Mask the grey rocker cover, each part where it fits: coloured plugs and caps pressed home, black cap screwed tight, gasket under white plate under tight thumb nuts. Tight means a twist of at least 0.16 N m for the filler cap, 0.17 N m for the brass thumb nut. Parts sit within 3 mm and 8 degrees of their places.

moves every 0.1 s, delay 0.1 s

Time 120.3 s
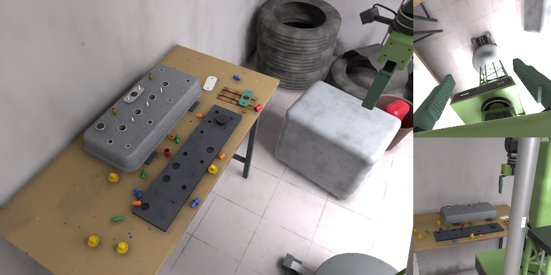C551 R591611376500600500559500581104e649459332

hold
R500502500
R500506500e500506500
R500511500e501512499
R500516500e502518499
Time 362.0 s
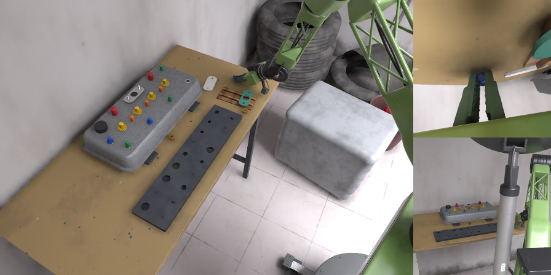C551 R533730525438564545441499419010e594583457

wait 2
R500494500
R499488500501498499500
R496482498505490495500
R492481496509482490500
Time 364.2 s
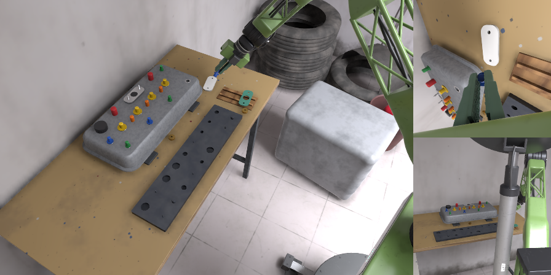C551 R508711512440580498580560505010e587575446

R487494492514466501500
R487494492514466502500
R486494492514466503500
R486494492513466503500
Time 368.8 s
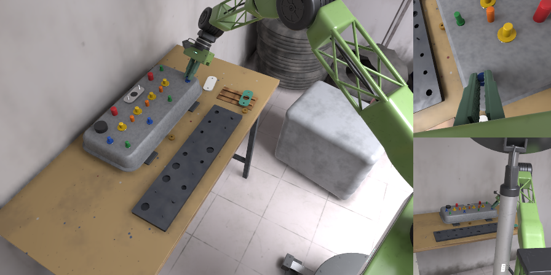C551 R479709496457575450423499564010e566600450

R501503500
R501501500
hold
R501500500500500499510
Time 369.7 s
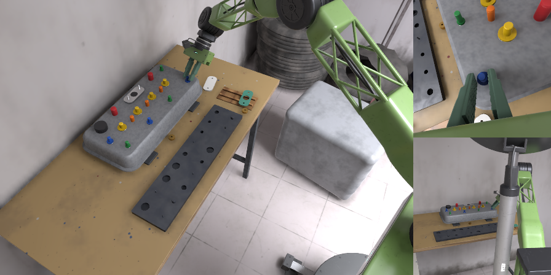C551 R479709496458576450423499564020e566599450

hold
R503496503
R508491507500500500503
R518485510503499499500
R529484510506497497517
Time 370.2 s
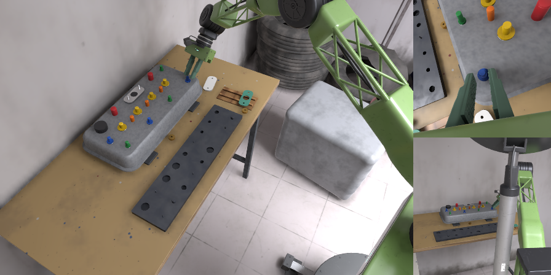C551 R483706498459577451423499563023e569597450

R543491504511495495500
R555504497515494492520
R561511492519492490500
R562514491521490488500
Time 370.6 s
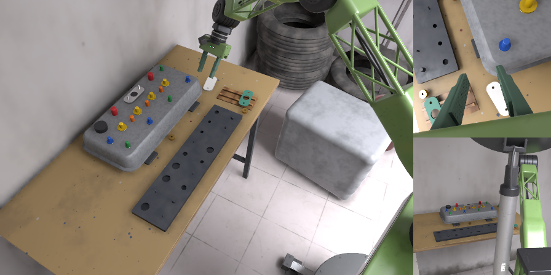C551 R505706498471589466417494556050e577580444

R562516490521490487500
R560516490519490487500
R556515491517491488500
R548515492514492489500
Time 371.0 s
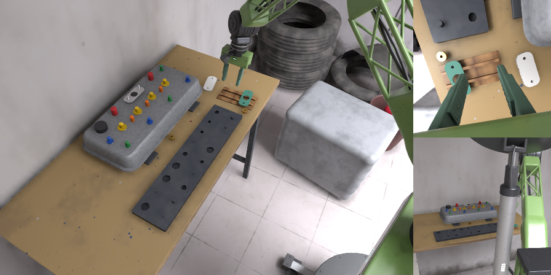C551 R530712494490599489409496542050e583567435

R536517493510494492500
R524519496506496494500
R513517498503498496500
R505511499502499498500
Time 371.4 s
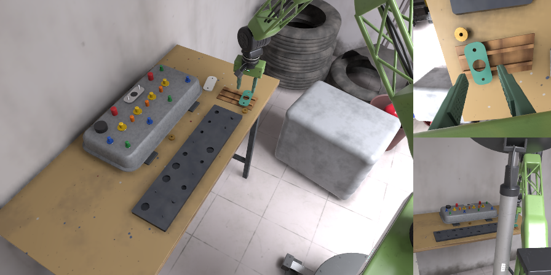C551 R541719492499600499407500536050e584565434

R502505500
R501502500
hold
hold
R500508499
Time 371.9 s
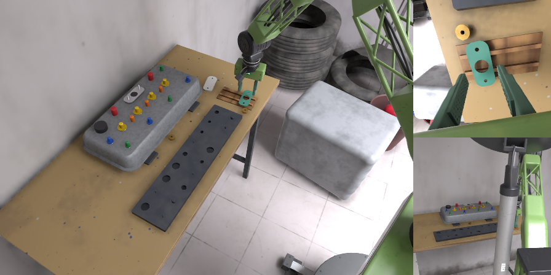C551 R542721492500600500407500536050e583566435

R500515499
R500518499
R500516500
R500513500
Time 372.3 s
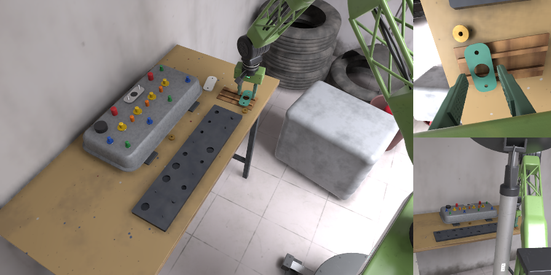C551 R542726492500600500407500536050e581570437

R500509500
R500504500
R500503500500500500481
hold
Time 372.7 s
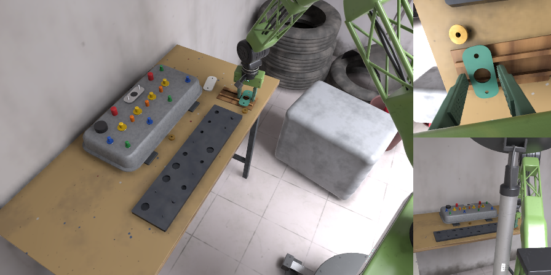C551 R542729492500600500407500536050e581571438

hold
hold
hold
hold
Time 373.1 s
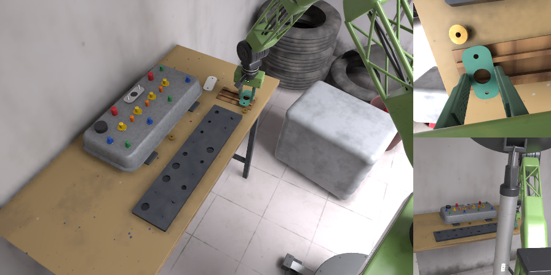C551 R542729492500600500407500536041e581571438

hold
hold
R500495500
R500487500
R496474500
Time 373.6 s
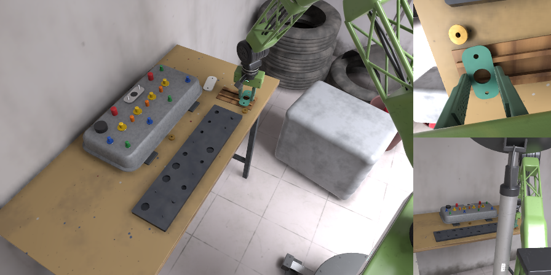C551 R542728492500600500407500536041e581570437

R489465499
R476461496500501499500
R463462494
R452469493500502500500
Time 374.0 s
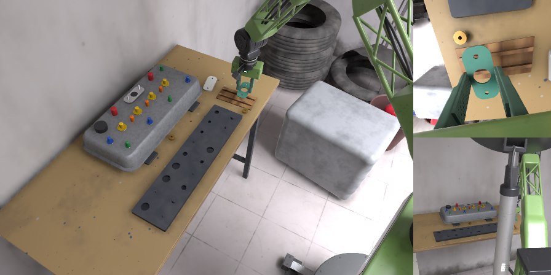C551 R535713491500600500407500536041e580563429

R448478493
R444486492500502500500
R442490491500502500500
R442492492500502500500
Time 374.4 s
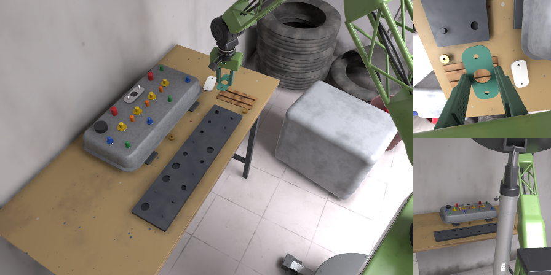C551 R512704487501600500408501539041e569566423

R442493493500502501500
R442494492500503501500
R442494491
R442494491500502500500
